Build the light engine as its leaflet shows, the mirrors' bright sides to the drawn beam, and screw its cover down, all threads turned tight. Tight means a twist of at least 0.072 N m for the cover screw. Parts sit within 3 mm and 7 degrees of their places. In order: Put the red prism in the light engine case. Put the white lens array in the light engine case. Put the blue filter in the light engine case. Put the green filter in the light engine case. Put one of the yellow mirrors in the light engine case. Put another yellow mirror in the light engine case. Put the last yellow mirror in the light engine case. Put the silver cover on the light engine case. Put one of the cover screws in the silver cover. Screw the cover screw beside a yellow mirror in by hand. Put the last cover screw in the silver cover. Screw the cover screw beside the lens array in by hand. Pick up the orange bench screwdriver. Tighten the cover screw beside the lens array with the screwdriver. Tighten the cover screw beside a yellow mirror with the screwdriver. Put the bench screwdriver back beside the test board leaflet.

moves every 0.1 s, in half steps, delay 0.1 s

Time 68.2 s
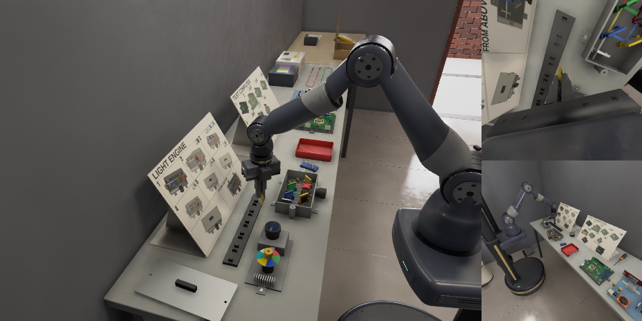C532 R514673469500600500591500541004e572558442

R556498570501424498500
R558498571500422500500
R556498570500424500500
R556498570503422499500
R556498570503422499500
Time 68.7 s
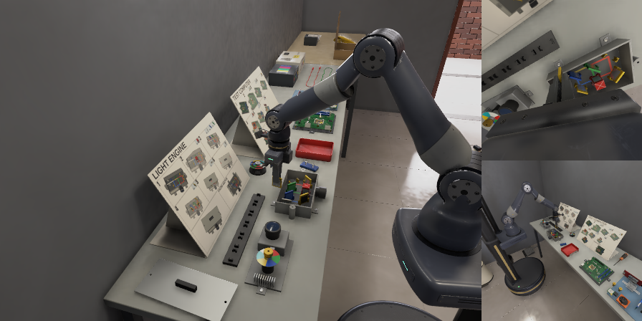C532 R530673491501600500535500594004e580556454

R556498570501422498500
R556500570500422500500
R555504567500424500500
R552510564501428498500
R536530545503450499500
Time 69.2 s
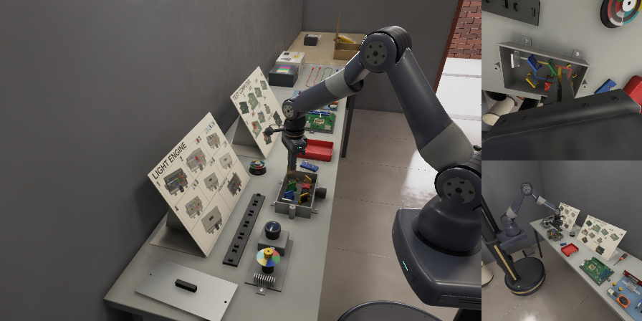C532 R543673508501600500470500596004e586557462

R517548522502476501500
R506544507500490500500
R502528501
R501512498
hold
